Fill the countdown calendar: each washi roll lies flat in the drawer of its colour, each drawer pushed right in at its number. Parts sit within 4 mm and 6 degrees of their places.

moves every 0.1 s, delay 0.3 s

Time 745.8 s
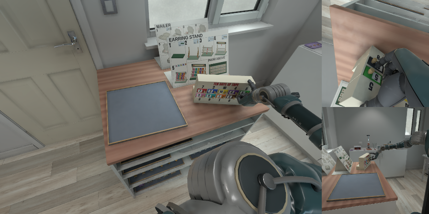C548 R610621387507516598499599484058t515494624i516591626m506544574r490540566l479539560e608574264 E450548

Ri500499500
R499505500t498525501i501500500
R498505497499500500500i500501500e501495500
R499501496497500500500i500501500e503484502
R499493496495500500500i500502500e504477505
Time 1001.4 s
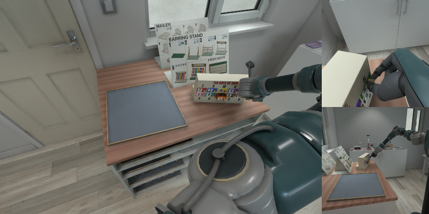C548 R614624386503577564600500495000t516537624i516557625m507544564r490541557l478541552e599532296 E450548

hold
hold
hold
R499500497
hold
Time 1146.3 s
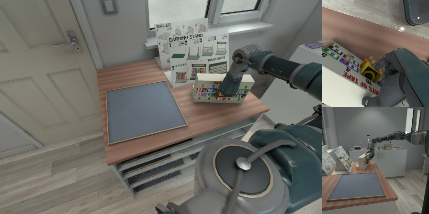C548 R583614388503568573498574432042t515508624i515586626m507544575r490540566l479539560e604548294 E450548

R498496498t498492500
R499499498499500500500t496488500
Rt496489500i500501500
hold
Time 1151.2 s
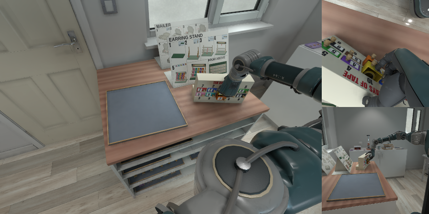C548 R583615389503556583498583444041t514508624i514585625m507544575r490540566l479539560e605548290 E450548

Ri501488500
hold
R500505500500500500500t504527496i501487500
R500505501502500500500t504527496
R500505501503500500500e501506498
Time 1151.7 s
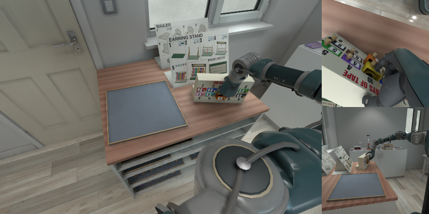C548 R583615389503553585498585447040t515509624i515584625m507544575r490540566l479539560e606548289 E450548

R500505501503500500500t504528496
R500505501503501500500i500487499
hold
hold
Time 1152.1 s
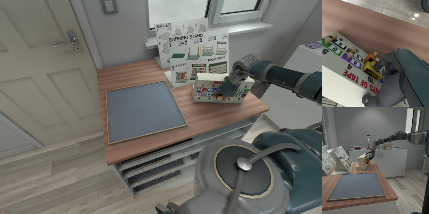C548 R583615390503549587498587451039t516510624i516583626m507544575r490540566l479539560e606548288 E450548

R500505501502500499500t505528496
R500505501504500499500i501490499
R500506501505500499500i501492499
R501506502506501500500
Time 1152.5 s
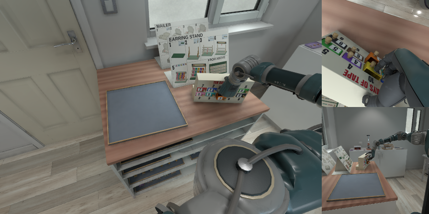C548 R583615390504547588498588453037t515510624i515580626m507544575r490540566l479539560e607549287 E450548

R501506502506501500500i501493499
R501506502506500500500i501494499
R501506502506500499500
R501506502506500499500t504526496i500495500
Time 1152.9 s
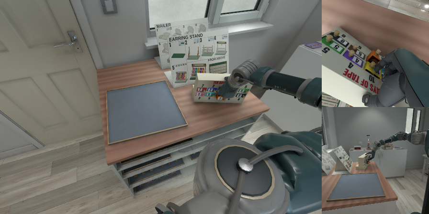C548 R583615391504539592499592461036t516511625i515580625m507544575r490540566l479539560e607549285 E450548

R501506501506501500500i501495500
R501506501506501500500t504525496i501496501
hold
Rt504524496i501498501
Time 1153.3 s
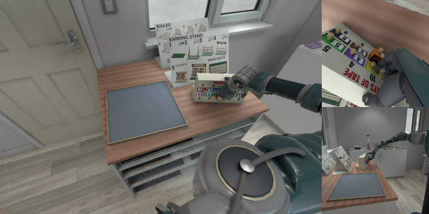C548 R583616392504530595500595470035t516512625i515580625m507544575r490540566l479539560e608550284 E450548

hold
R501504502i500499500
Rt503523496i501500500
R501505499500500500500i500501500
R501503496498500500500
R501496497493500500500t503520496i500503500
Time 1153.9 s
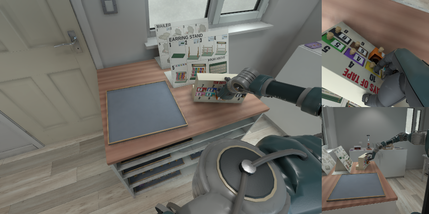C548 R583616392504527596499596473035t516512625i515580625m507544575r490540566l479539560e608552283 E450548

R501489498488501500500i500504500
R500486498487501500500t503516497
R500487498489500500500t502510498i500502500
R499492499493500500500t501503500
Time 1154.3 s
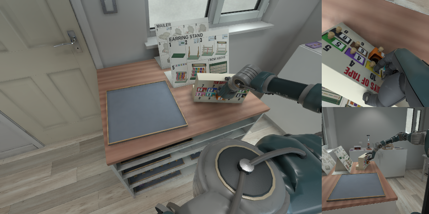C548 R583614391503533594499594467031t517517624i515582625m507544575r490540566l479539560e608550282 E450548

Rt499497501
R498499500500500500500t497485503
Rt497484502
Rt498487501
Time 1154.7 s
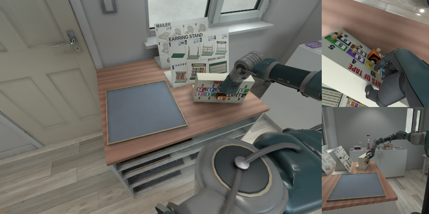C548 R583611390504545589499589455022t519527622i515584625m507544575r490540566l479539560e606546285 E450548

hold
R499499498t499497500
R499497495
R499493490
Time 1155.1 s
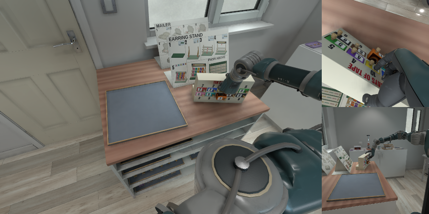C548 R583611390504545589499589455038t516511625i515584625m507544575r490540566l479539560e606546285 E450548

R499490486499498499500
R499491485497496498500t500505500i500495500
R499496487494492496500t500511500i500489500e501498496
R500500490492488494500t500511500i500488500
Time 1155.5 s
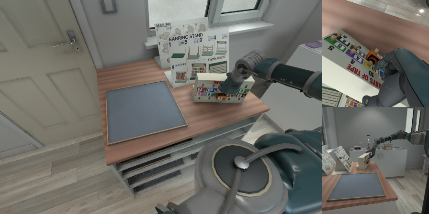C548 R583609388504545589499589455041t515509625i515584625m507544575r490540566l479539560e607545283 E450548

R500502493491486493500t500510500i500488500
R500503493490486492500t500509500i500495500
R499502494490486491500t500503500i500495500
R499503494491487491500t500504500
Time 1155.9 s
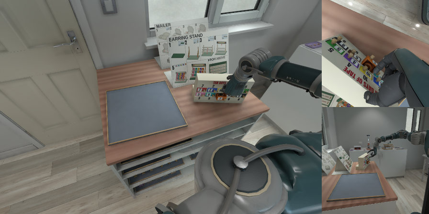C548 R583608383495553585511585448025t515519625i515573625m507544575r490540566l479539560e607544281 E450548

R498504494492487490500t500505499i500494499m500500499
R497504494493487490500t500502500i500499500m499500500
R497505494493486489500t500501500e496498511
R496506495493486488500
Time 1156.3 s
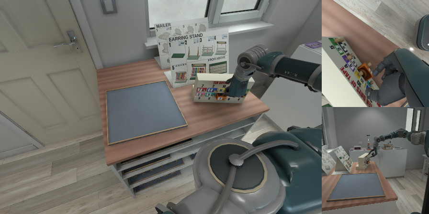C548 R583610380487565575532574441015t515525625i515567626m507544574r490540566l479539560e606540284 E450548

R496506496494487488500
R494506498495488488500
R494506500496488487500
R493507501496487487500
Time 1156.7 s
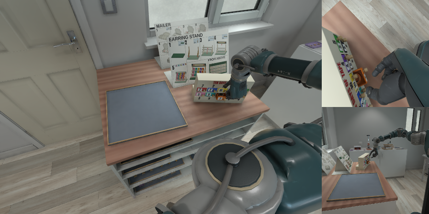C548 R582612377484575565555561443013t515527625i516566626m506544574r490540566l479539560e605538287 E450548

R492507502497487486500
R492506503498487486500
R492505504499488486500
R492505505501488486500
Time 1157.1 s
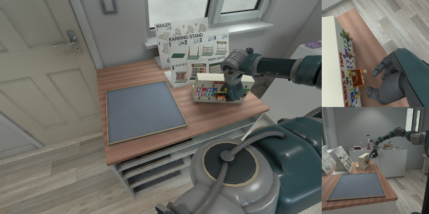C548 R580616377487581557575546452013t515527625i516566626m506544574r490540566l479539560e602536293 E450548

R492505506502488486500e493505515
R492506506502488486500
R492505506503488486500
R493505506505488486500
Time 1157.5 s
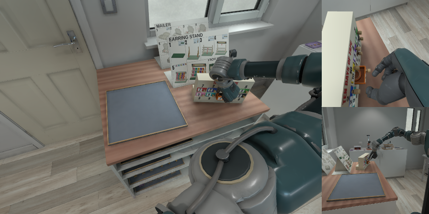C548 R577618379494583555590528467013t515527625i516566626m506544574r490540566l479539560e599535299 E450548

R492505506506488487500
R493504506506490488500
R495503505505492491500
R497502503504495494500
